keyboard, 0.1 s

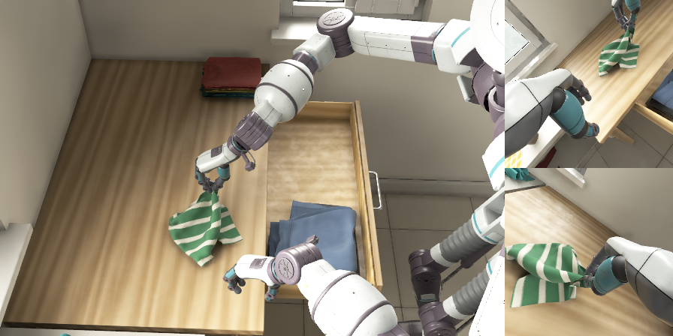R -103 1404 1206, 0 100 0, -100 0 8, 0, tips 22 54 150, 27 69 154, 7 63 151. L 18 1388 845, 0 100 0, 91 0 -41, 60, tips 21 -18 153, 30 -98 154, 6 -98 155. Base. Camera 1618, 1 74 67, 100 -1 0

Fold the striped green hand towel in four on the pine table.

R> a7 f3 w1
